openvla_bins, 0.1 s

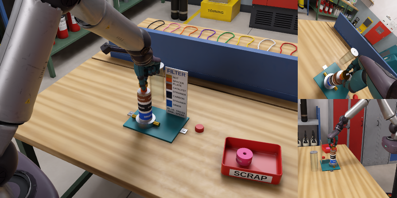R -16 -52 1068, 4 82 58, 19 -57 80, 12, tips 13 28 124, 15 65 125, 7 44 65, -10 41 58, -21 40 52. Base. Camera 762, -5 -81 -59

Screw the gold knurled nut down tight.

128 128 128 130 145 140 0 129 127 129 128 128 128 128 129 128 128 128 128 128 128 128 128 128 128
